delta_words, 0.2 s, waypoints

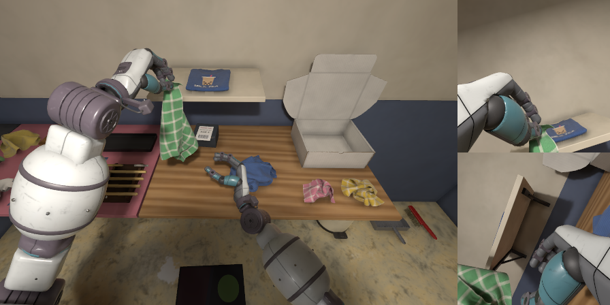R -54 556 534, -89 -21 41, 42 -2 91, 50, tips 21 23 153, 30 93 154, 6 93 154. L -171 248 552, 32 63 71, 7 73 -68, 0, tips 23 -52 153, 30 -71 154, 6 -61 155. Base. Head 0 43. Camera 1505, 0 68 73, 100 0 0

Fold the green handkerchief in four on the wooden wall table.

R right 1 down 2 near 4 ccw 1 open 1t500500500i500500500m500500500 L right 3 up 7 cw 7t499486495i500508497m501505497 B500500500 E499500
